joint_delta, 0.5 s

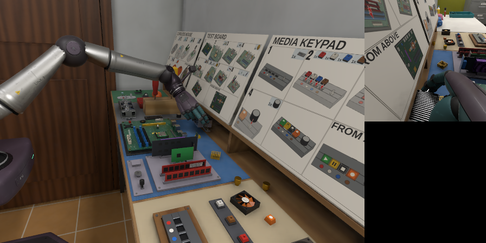R joints -26 55 -21 52 -35 64 138, 777 50 55, 60 -7 -80, -12 -99 0, 54, tips 15 11 124, 23 80 125, 7 80 126, -10 43 56, -22 42 51. Torso joints 506. Base. Camera 404 -673 372, 34 86 -38, 94 -34 6

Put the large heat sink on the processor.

R405282473804429439570485t502527495i499487498m499486496r500500500l500500500 B500500500
